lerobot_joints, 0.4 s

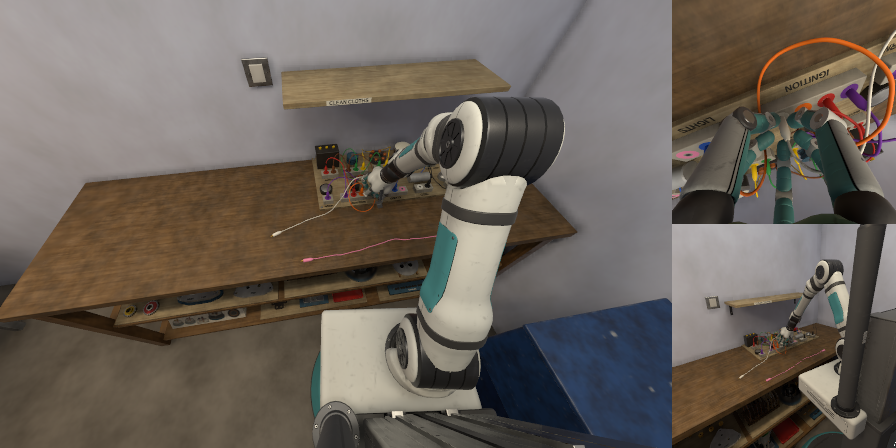R joints 4 25 113 41 21 -65, 655 22 65, 44 20 -87, 79 38 49, 25, tips 0 -21 147, 19 -6 146, 12 17 147, -12 16 146, -20 -6 146. Torso joints 587. Base. Camera 15 185 723, 58 -2 -81, -3 -100 0
{"j1.pos": 3.6, "j2.pos": 24.7, "j3.pos": 113.2, "j4.pos": 41.3, "j5.pos": 20.7, "j6.pos": -65.5, "grip.pos": 16, "thumb_x.pos": 0.0, "thumb_y.pos": -21.0, "thumb_z.pos": 147.1, "index_x.pos": 19.4, "index_y.pos": -6.5, "index_z.pos": 146.3, "middle_x.pos": 12.1, "middle_y.pos": 16.6, "middle_z.pos": 146.9, "ring_x.pos": -12.2, "ring_y.pos": 16.4, "ring_z.pos": 146.4, "little_x.pos": -19.5, "little_y.pos": -6.1, "little_z.pos": 145.6, "t1.pos": 587.2, "forward.pos": 0.0, "left.pos": 0.0, "turn_left.pos": 0.0}

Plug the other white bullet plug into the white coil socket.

{"j1.pos": 5.2, "j2.pos": 17.2, "j3.pos": 117.0, "j4.pos": 36.6, "j5.pos": 24.2, "j6.pos": -61.1, "grip.pos": 14, "thumb_x.pos": 0.0, "thumb_y.pos": -19.7, "thumb_z.pos": 147.0, "index_x.pos": 18.8, "index_y.pos": -6.4, "index_z.pos": 146.0, "middle_x.pos": 11.4, "middle_y.pos": 16.5, "middle_z.pos": 146.2, "ring_x.pos": -11.6, "ring_y.pos": 15.8, "ring_z.pos": 146.9, "little_x.pos": -18.8, "little_y.pos": -6.1, "little_z.pos": 146.2, "t1.pos": 587.3, "forward.pos": -0.1, "left.pos": 0.0, "turn_left.pos": 0.0}
